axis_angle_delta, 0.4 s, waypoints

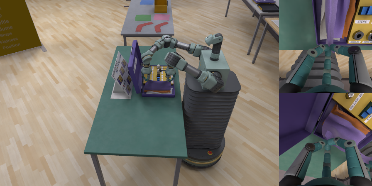R 563 -75 161, 0 0 -100, -100 0 0, 0, tips 0 -1 146, 12 7 140, -1 8 146. L 353 -65 160, 0 0 -100, 50 -87 0, 9, tips 0 21 142, 4 8 146, -5 6 146. Base. Camera 477 1470 1354, 8 -75 -66, -100 -7 -4

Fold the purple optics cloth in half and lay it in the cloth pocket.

right position: 0.0 -2.0 2.6; rotation: -0.57 0.81 0.13 0.1; gripper: 3.0; thumb: 0.0 2.9 -2.2; index: -1.8 -1.1 -1.1; middle: 3.2 -2.6 -3.4
left position: 0.0 -1.9 2.6; gripper: 3.8; thumb: 0.0 -1.6 -0.8; index: -3.7 1.1 -3.4; middle: 3.8 1.2 -3.5
base: 0.0 0.0 0.0
